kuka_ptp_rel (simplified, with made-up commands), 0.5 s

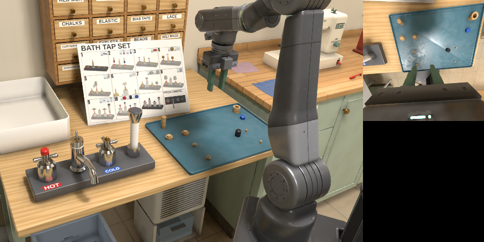R joints 43 24 84 0 72 -2, 347 -361 234, 0 0 -100, -66 -75 -1, 35. Torso joints 426. Camera 158 769 760, 22 -83 -51, -95 -30 9

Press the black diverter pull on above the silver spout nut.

PTP_REL {A1 12.58, A2 6.23, A3 -1.55, A4 0.00, A5 -4.69, A6 -12.58}
